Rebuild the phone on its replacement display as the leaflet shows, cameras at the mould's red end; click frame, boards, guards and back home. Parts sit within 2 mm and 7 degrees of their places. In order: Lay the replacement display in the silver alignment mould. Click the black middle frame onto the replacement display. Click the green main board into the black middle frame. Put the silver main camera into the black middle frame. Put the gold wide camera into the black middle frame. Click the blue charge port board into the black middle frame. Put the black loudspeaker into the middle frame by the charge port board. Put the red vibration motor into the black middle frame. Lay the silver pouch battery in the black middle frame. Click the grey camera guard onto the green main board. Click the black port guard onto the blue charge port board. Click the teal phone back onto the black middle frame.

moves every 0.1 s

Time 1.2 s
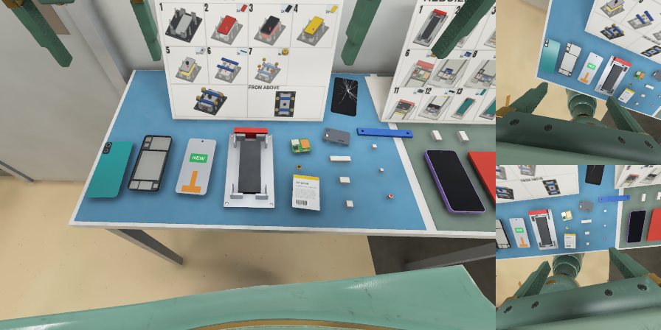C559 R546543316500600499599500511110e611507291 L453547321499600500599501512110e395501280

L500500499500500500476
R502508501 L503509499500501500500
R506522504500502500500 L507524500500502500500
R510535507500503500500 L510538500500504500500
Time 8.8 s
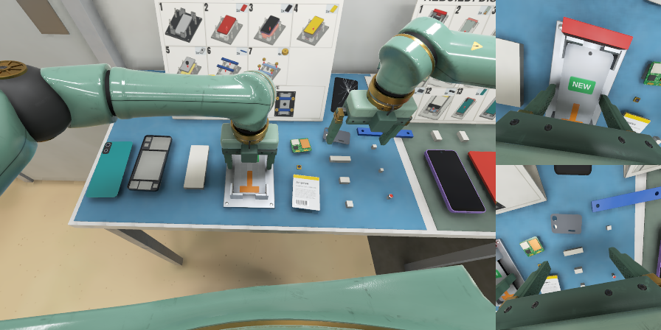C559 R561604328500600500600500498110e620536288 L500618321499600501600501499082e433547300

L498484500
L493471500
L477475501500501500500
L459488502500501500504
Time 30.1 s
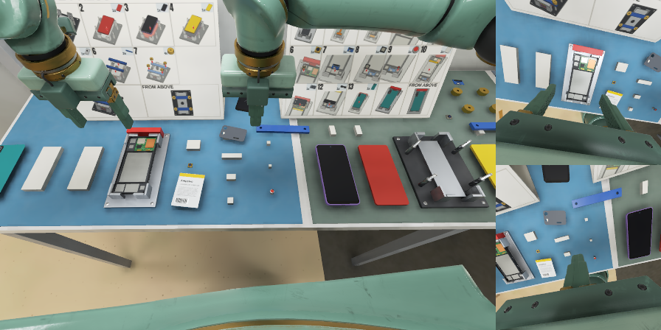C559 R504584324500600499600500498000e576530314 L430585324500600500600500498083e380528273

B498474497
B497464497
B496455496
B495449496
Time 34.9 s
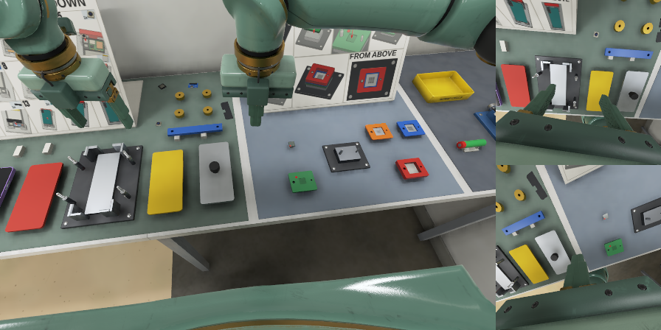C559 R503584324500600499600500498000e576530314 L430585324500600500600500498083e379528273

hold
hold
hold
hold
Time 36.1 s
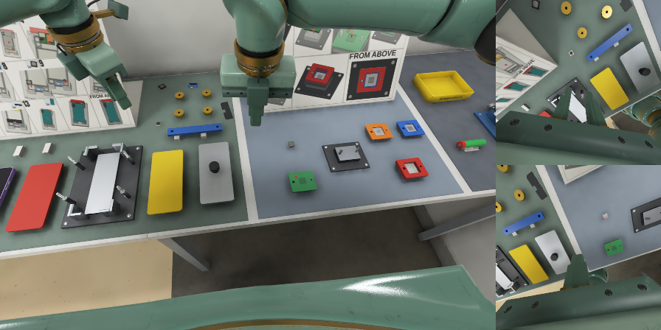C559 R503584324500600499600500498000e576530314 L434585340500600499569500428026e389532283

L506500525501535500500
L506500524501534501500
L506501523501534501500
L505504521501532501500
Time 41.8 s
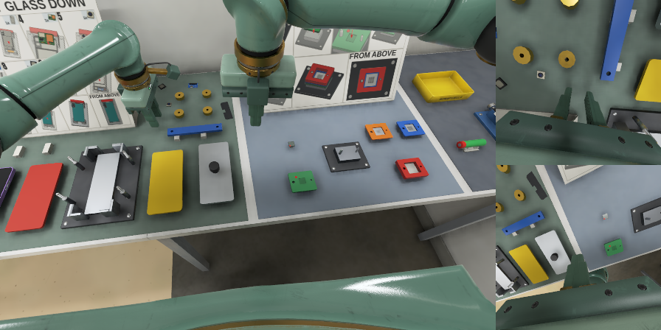C559 R503584324500600499600500498000e576530314 L437617356499600501499501400026e407556290

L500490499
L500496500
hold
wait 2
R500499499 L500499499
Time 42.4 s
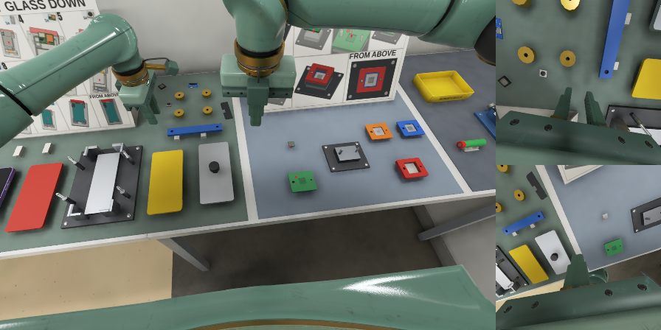C559 R503584324500600499600500498000e576530314 L437615356499600501499501400026e406555290

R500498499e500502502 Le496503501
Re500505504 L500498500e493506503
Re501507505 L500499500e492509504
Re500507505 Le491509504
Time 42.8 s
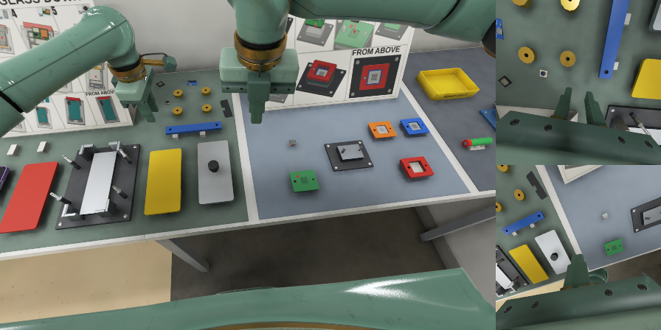C559 R504580323500600499600500498000e576527313 L437611354499600501499501400026e404553290

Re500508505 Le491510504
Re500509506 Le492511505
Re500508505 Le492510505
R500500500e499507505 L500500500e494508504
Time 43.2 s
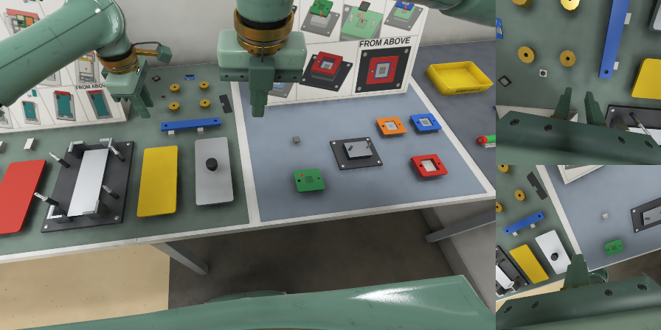C559 R504571319500600499600500498000e577522312 L438602351499600501499501400026e401549288

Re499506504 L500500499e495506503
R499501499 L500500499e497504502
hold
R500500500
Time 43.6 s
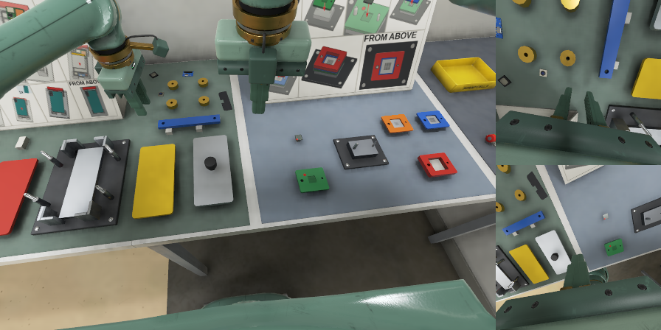C559 R504568317500600499600500498000e576521311 L438599349499600501499501400026e399547287

hold
hold
hold
R500500499 L500484499
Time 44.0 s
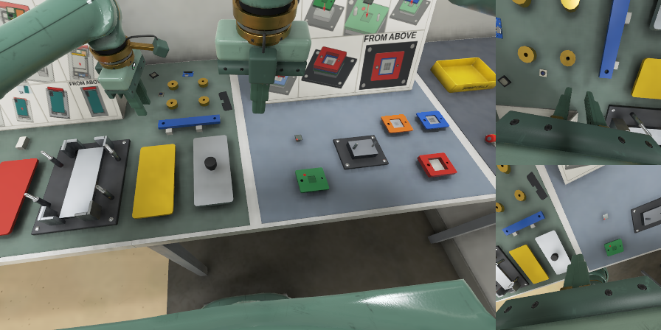C559 R504568317500600499600500498000e577521311 L438599349499600500499500400026e399547287

L500467499
L500457500
L500456499
L500455499
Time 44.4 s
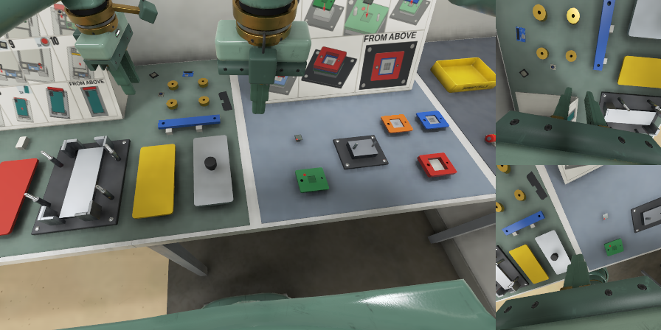C559 R504568317500600499600500498000e576521311 L438581349499600501499501400026e399538288

L500457497499498500500
L502467488499489500500
L503480478500478500500
L504491471500471500500
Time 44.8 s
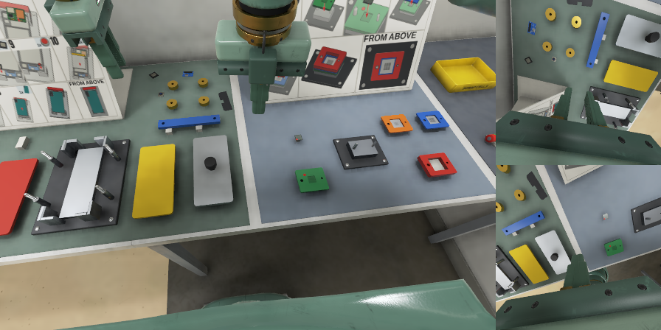C559 R504568317500600499600500498000e576521311 L438568343499600501521501402026e396527287

L505497466499468499500
L505500465499466499500
L505500464499465499500
L505500464499466500500
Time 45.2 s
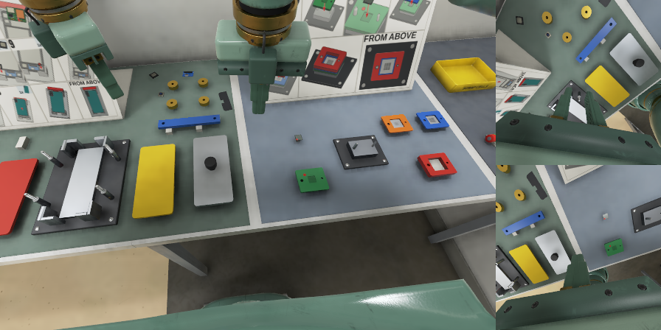C559 R504568317500600499600500498000e576521311 L441568328499600501565501424026e388521280

L505500465499466500500
L505500470498466499500
L505500477498466499500
L504501490499465499500
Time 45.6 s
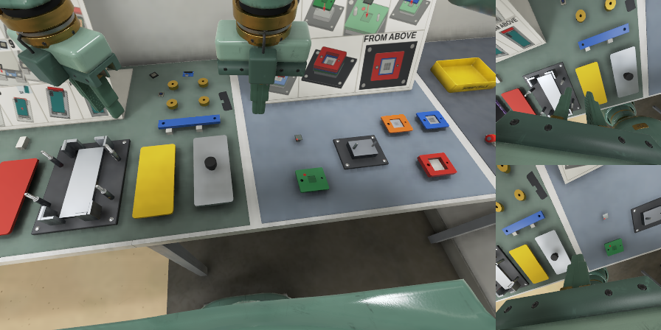C559 R504568317500600499600500498000e577521311 L443568317500600500594500466026e384515275

L502501503500466500500
L501500517499466500500
L501499527499466499500
L500500532500467499500
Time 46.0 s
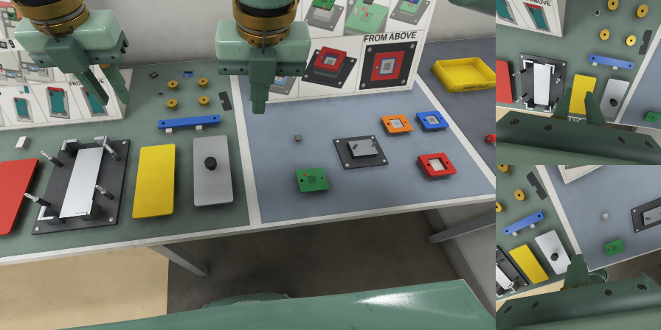C559 R504568317500600499600500498000e576521311 L443568326500600499599500516026e388512277

L500500534501467500500
L500500534501466500500
L500500534500466500500
L499500534500466500500
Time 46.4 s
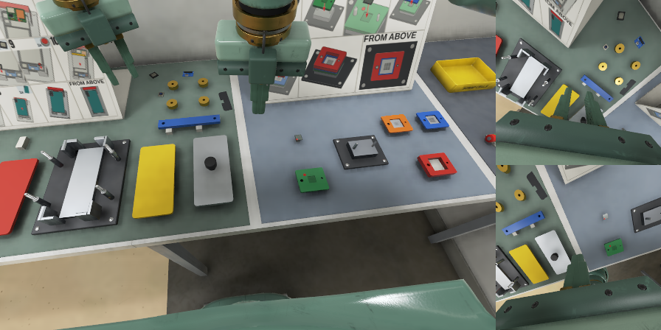C559 R504568317500600499600500498000e576521311 L443568340501600499579500562026e396509283

L499500535501466501500
L500500535501467501500
L500500535501467500500
L500500534501466500500
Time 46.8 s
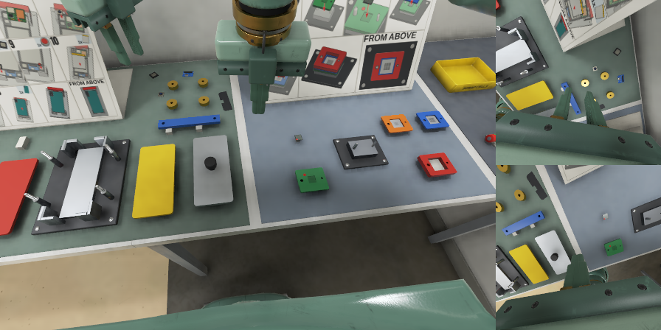C559 R504568317500600499600500498000e576521311 L442568355500600499539500592026e408509290

L499502533501466500500
L500507530501470501500
L500513525501476501500e528523515
L500522515501486500500
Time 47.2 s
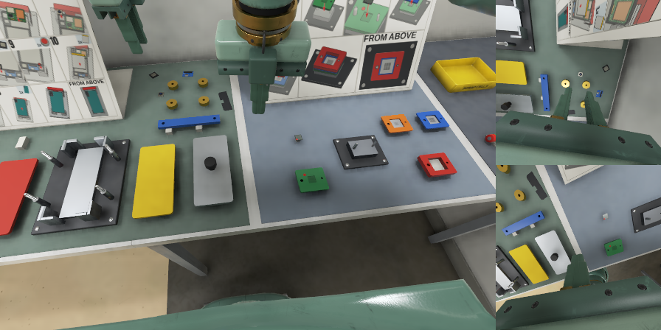C559 R504568317500600499600500498000e576521311 L442572367500600500499500600026e421514297

L500531505
L500534501
L500534499
L500534499
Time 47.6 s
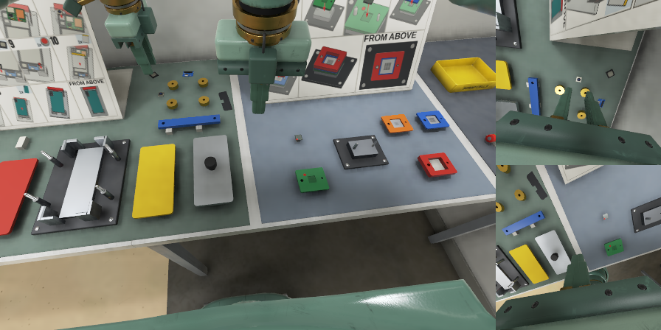C559 R504568317500600499600500498000e576521311 L442586367500600500498500600026e422523298

L500533499500500500500
L500531500
L501527500
L500516499
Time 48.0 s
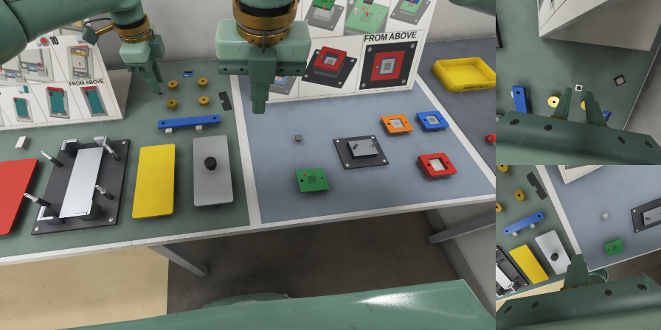C559 R504568317500600499600500498000e576521311 L442599367500600500498500600026e423530299

hold
hold
hold
L500507500500499500500
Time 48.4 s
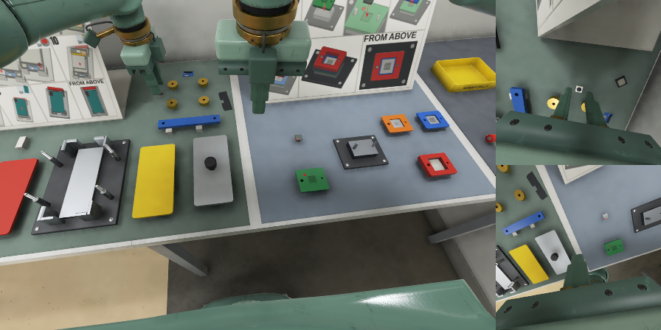C559 R504568317500600499600500498000e576521311 L442600367500600500498500600026e423531299

L499514500
L499516500
L500512500
L501506500
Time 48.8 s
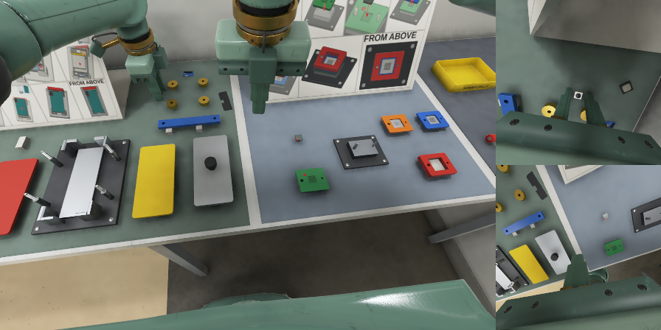C559 R504568317500600499600500498000e576521312 L441605368500600500497500600026e424535299

hold
L501504499500499500500
L501503499500499500497
L501504499500500500500
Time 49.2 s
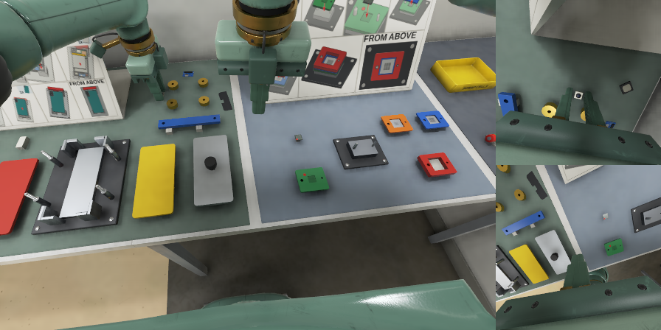C559 R504568317500600499600500498000e576521312 L441605368499600500496500600023e424535299

L500503500500500500497
hold
L500503500500500500497
hold
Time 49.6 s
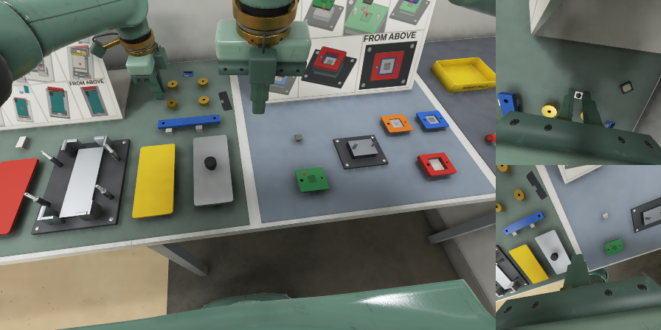C559 R504568317500600499600500498000e576521312 L441605368499600500496500600017e424535299

L500503500500500500497
hold
L500503500500500500497
hold
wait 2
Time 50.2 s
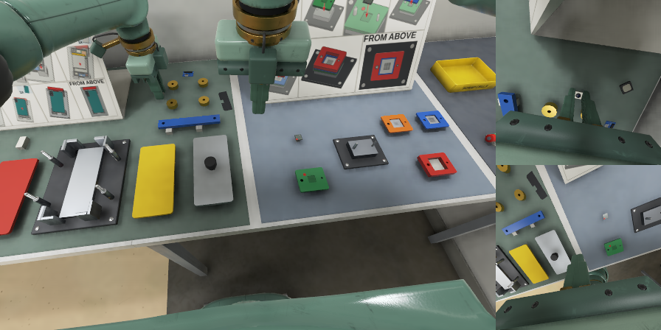C559 R504568317500600499600500498000e576521312 L441605368499600500496500600014e424535299

L500491500500500500496
L500478500
L500463499e494475498
L500456499
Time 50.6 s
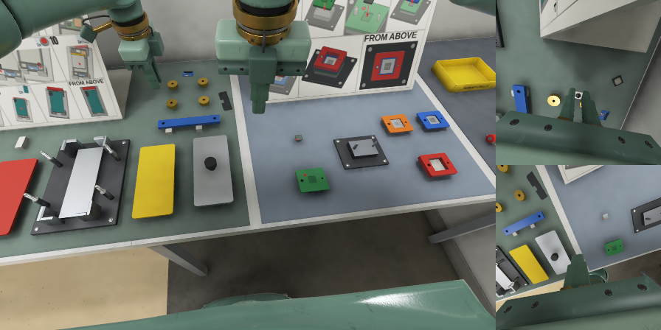C559 R504568317500600499600500498000e576521311 L442594368499600501496499600013e423529299

L500453499
L500454499
L500454499
L500456496
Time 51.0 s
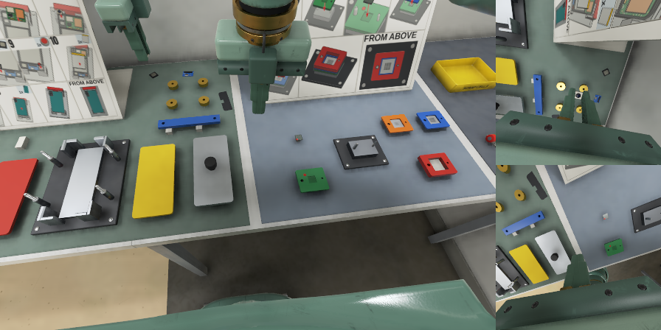C559 R504568317500600499600500498000e576521311 L442575367499600501496499600013e422519298

L503468481
L505481464500498500500e463472481
L505491452500497500500e459473477
Re500500500 L507496446499497499500e463477475
